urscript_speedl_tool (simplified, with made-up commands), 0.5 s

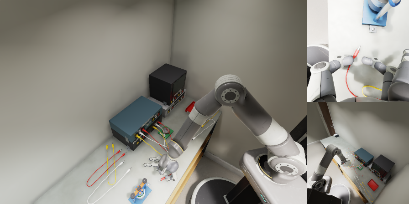R 57 986 411, -25 95 -16, -79 -10 60, 20, tips 0 -23 158, 30 124 157, 0 20 160, -30 125 157. Base. Camera 1017, 0 67 75, 100 1 0

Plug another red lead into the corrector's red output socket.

speedl(in_tool([-0.015, -0.002, -0.034, 0.01, 0.46, -0.02]), a=5)
rq_move(221)
set_thumb([0.000, 0.000, 0.000])
set_index([0.000, 0.000, 0.000])
set_middle([0.000, 0.000, 0.000])
set_ring([0.000, 0.000, 0.000])
set_base([0.000, 0.000, 0.000])
